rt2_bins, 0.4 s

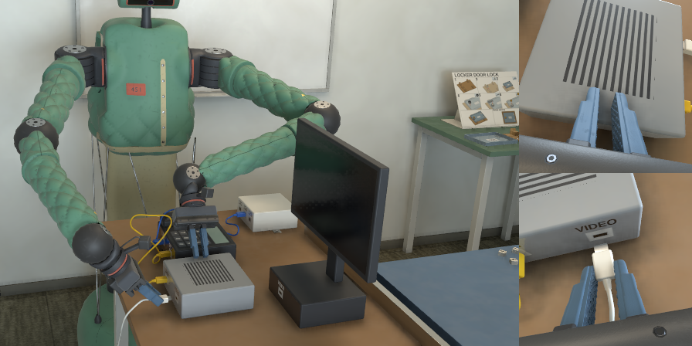R 1060 -76 41, -7 67 -74, 99 11 0, 19. L 917 54 80, 70 4 -71, 9 -100 3, 14. Base. Camera 2467 -237 828, -91 26 -32, 25 97 5

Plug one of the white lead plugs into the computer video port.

0 128 128 128 128 128 128 255 128 128 127 128 128 128 223 128 128 128
